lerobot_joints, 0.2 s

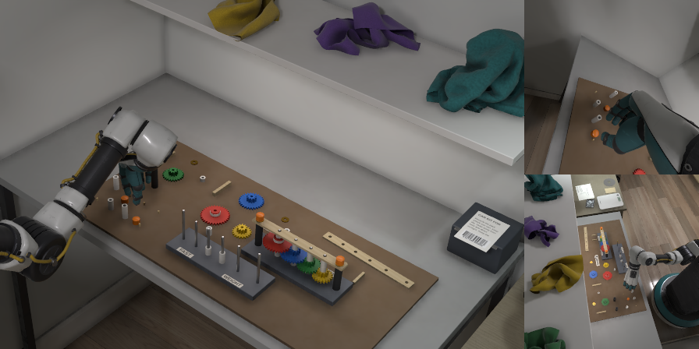R joints 42 -6 80 26 -97 -51, 591 -91 89, 0 0 -100, 47 88 0, 21, tips 15 29 124, 21 65 126, 4 65 125, -13 65 122, -28 67 109. Torso joints 308. Base. Camera -512 -1112 1263, 68 43 -60, 56 -82 5
{"j1.pos": 42.3, "j2.pos": -6.2, "j3.pos": 79.5, "j4.pos": 26.1, "j5.pos": -96.8, "j6.pos": -50.6, "grip.pos": 22, "thumb_x.pos": 15.2, "thumb_y.pos": 28.6, "thumb_z.pos": 124.5, "index_x.pos": 20.6, "index_y.pos": 65.3, "index_z.pos": 125.7, "middle_x.pos": 3.7, "middle_y.pos": 64.7, "middle_z.pos": 125.2, "ring_x.pos": -12.5, "ring_y.pos": 65.2, "ring_z.pos": 121.7, "little_x.pos": -27.6, "little_y.pos": 67.2, "little_z.pos": 109.3, "t1.pos": 307.6, "forward.pos": 0.0, "left.pos": 0.0, "turn_left.pos": 0.0}

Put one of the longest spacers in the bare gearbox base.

{"j1.pos": 42.8, "j2.pos": -8.8, "j3.pos": 76.1, "j4.pos": 24.7, "j5.pos": -95.3, "j6.pos": -53.6, "grip.pos": 23, "thumb_x.pos": 15.2, "thumb_y.pos": 28.4, "thumb_z.pos": 124.5, "index_x.pos": 20.6, "index_y.pos": 65.2, "index_z.pos": 125.7, "middle_x.pos": 3.7, "middle_y.pos": 65.4, "middle_z.pos": 125.3, "ring_x.pos": -12.5, "ring_y.pos": 64.5, "ring_z.pos": 121.7, "little_x.pos": -27.5, "little_y.pos": 66.6, "little_z.pos": 109.3, "t1.pos": 307.6, "forward.pos": 0.0, "left.pos": -0.1, "turn_left.pos": 0.0}
